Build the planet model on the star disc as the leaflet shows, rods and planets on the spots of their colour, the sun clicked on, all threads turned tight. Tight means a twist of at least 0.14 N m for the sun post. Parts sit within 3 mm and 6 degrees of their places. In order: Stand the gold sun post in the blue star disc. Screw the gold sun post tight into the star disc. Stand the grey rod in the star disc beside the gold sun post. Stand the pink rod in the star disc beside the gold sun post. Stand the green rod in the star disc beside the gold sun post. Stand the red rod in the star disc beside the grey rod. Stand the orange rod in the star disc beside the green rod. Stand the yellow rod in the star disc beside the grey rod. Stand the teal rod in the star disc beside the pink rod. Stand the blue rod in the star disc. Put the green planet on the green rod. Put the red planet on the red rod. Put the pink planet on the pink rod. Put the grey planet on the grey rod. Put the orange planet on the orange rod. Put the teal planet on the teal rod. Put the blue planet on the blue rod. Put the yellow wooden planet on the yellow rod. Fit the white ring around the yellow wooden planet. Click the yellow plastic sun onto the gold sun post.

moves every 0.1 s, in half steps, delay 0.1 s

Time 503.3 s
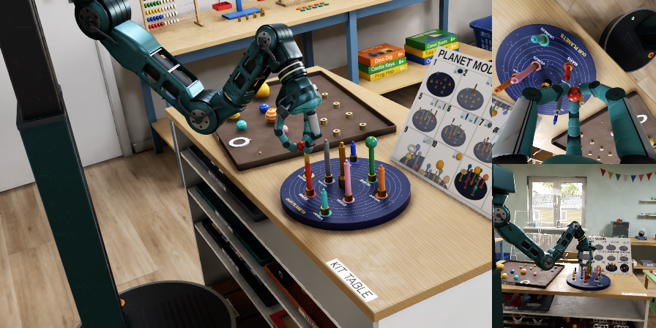C529 R513660556499600501443499582019t500483652i516509652m485509651e459648590

R506496485498502498500t500507497i492494496m507496497
Rt500505498i494495497m505497498
Ri494495497
R500500502i494495497
Ri494495497m505496498
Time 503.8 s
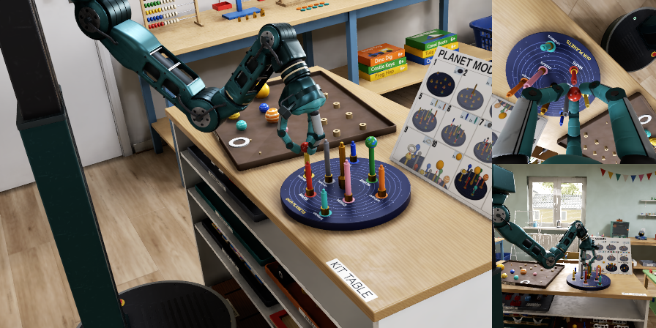C529 R515660553500600500445500583019t500483652i516509652m485509652e460646588

Ri494495497
Ri494495497m505496498
Ri494495497
Ri494495497m505496497
Ri494495497m505496497
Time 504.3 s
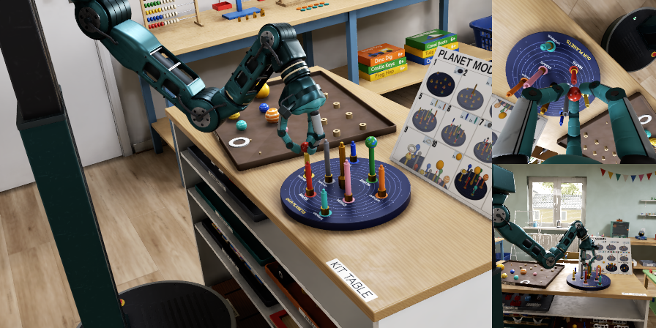C529 R515660553500600500445500583019t500483652i516509652m485509652e460646588

Ri494494497m505496497
R500504500t500506498i494494497m505496498
R502514500i494494497m505496498
R502524500i494494497m505496498
R502528500t500506497i494494497
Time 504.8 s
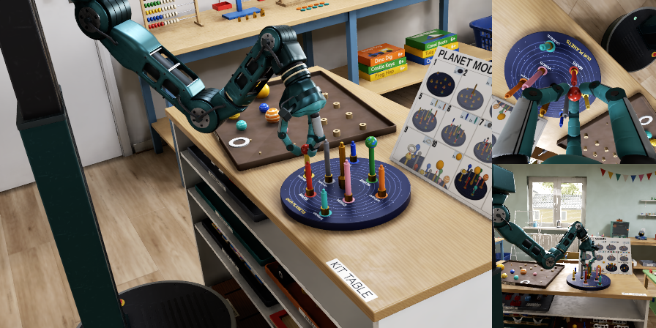C529 R515662553500600500445500583019t500483652i516509652m485509652e460647588

R500526500i494494497
R500518500i494494497
R500514500i494494497
R500512500i494494497
R500510500i494494497
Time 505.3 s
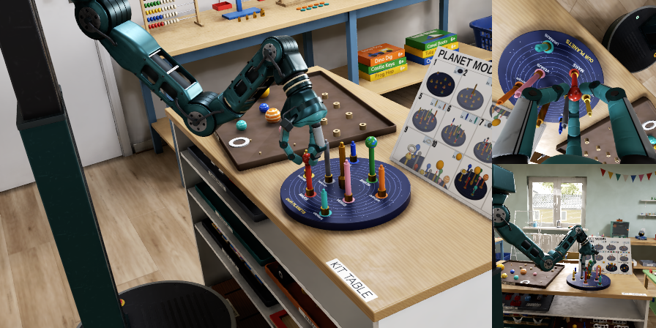C529 R515667553500600500445500583019t500483652i516509652m485509652e458649589

Ri494494497
Ri494494497
Ri494494497m505496498
Ri494494497
Rt500503499i496497499m503498499
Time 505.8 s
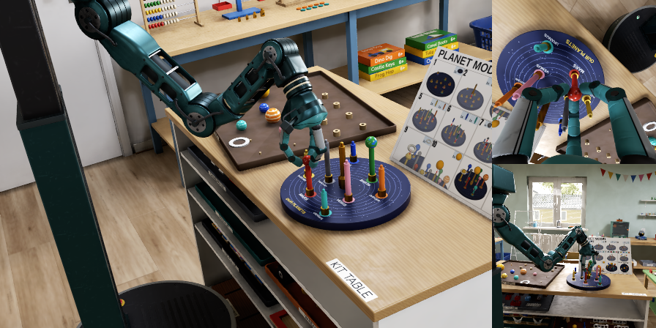C529 R515668553500600500445500583019t500483652i516509652m485509652e457650590

Rt500501500i499500500m501500500
Rt500499500i501500500m499500500
Rt500498500i501501500m498501500
Rt500498499i502501499
Rt500497500i502501500m497501500
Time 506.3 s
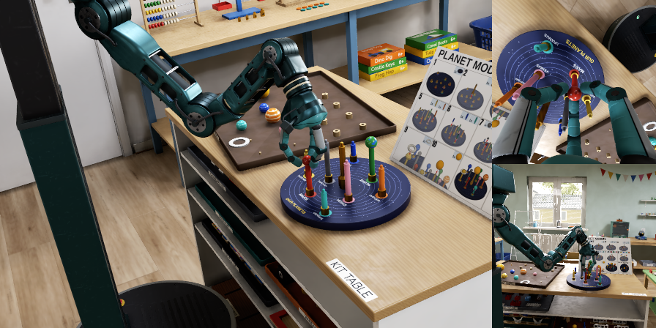C529 R515668553500600500445500583023t500481652i518510653m483510652e457650590

Rt500496500i503502500m497502500
Ri502501500m497502500
hold
Rt500499500
R500496500
R500484500
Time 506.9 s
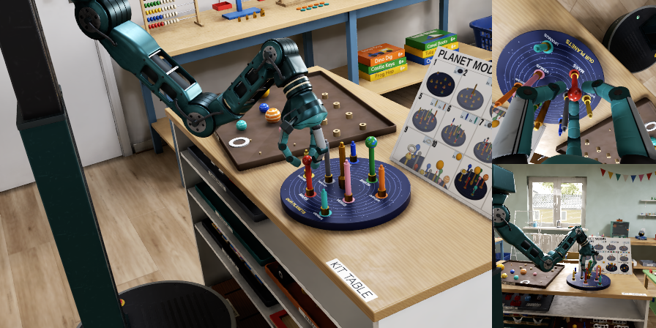C529 R515668553500600500445500583031t500476652i520512652m480512652e457650590

R499470506
R496462516500496500500
R495466538500490500500t500495500i504503500m496503500
R493484568500484500500
R489504592500480502500
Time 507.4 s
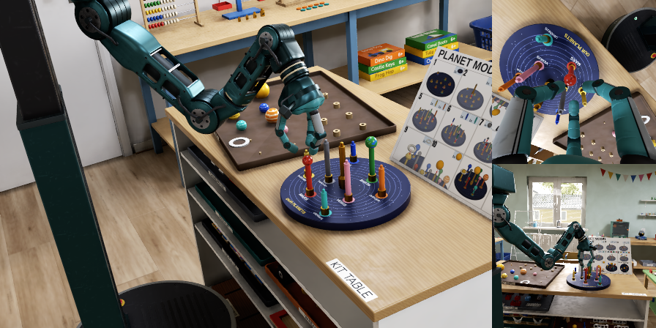C529 R514660558500600500441500581035t500473652i522513652m478513652e459648590

R487516604500478502500
R486522606502476500500
R486526606502476500500
R487526604502476500500
R488526604502476500500
